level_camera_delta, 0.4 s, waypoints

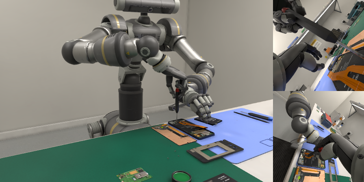R 143 186 736, 8 100 2, 98 -8 18, 2, tips 13 32 104, 21 46 105, 4 46 105, -9 36 47, -18 35 43. L 226 243 657, 30 57 -76, 14 76 63, 19, tips 13 -24 104, 20 -55 105, 6 -55 105, -8 -34 56, -18 -32 50. Camera 298, 0 23 97, 100 0 0

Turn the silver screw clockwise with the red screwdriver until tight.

R500502500500500500498t502514494i498491497m500494497r500500500l500500500 L500500500500500500501t500501500i501500500m500500500r500500500l500500500
